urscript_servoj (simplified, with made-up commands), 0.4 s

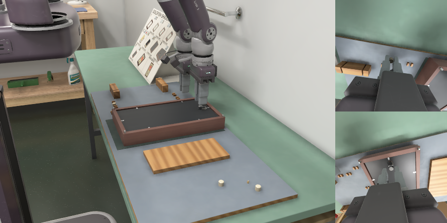R joints -14 63 26 62 0 28 17, 515 -73 89, 2 0 -100, -4 -100 0, 22. L joints -6 77 16 56 0 31 6, 540 135 43, 0 0 -100, 1 -100 0, 12. Torso joints 828. Base. Camera 83 -976 524, 30 85 -44, 94 -33 0
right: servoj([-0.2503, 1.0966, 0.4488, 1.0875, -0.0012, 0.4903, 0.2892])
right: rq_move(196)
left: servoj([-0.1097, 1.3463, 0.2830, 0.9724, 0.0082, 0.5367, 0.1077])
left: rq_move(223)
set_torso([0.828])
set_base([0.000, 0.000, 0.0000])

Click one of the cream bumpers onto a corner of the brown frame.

right: servoj([-0.1644, 0.9605, 0.5346, 1.2376, 0.0139, 0.3991, 0.1720])
left: servoj([-0.2098, 1.3168, 0.2570, 0.9655, 0.0067, 0.5977, 0.2094])
left: rq_move(255)
